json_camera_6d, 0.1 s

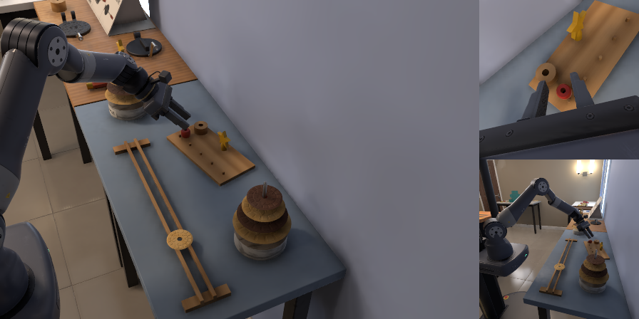R -152 -110 1352, 69 55 47, -1 65 -76, 36. Base. Camera 1745, 3 -76 -65
{"arm": {"position": [-0.152, -0.110, 1.352], "rotation": [0.725, -0.516, -0.457, -0.010, 0.654, -0.756], "gripper": 0.036}, "base": [0.000, 0.000, 0.000]}

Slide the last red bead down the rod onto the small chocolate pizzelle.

{"arm": {"position": [-0.154, -0.099, 1.360], "rotation": [0.725, -0.516, -0.457, -0.011, 0.654, -0.756], "gripper": 0.036}, "base": [0.000, 0.000, 0.000]}
